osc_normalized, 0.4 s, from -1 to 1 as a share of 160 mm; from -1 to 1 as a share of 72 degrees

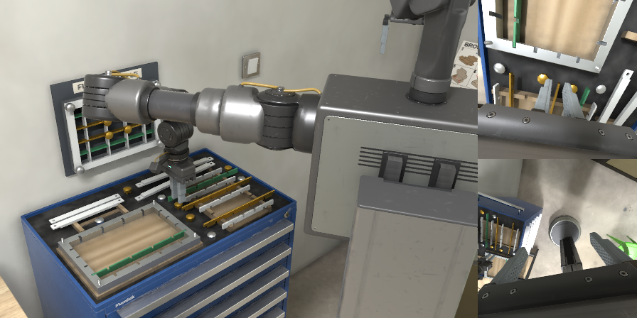R 488 12 497, 0 0 -100, 0 -100 0, 110. L 288 568 73, -1 0 -100, 55 84 -1, 20. Base. Camera -797 114 850, 85 22 -49, 26 -96 3

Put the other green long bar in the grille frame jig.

[0.000, 0.000, 0.000, 0.000, 0.000, 0.000, -1.00, 0.537, -0.060, -0.004, 0.000, 0.000, 0.000, 0.63, 0.000, 0.000, 0.000]
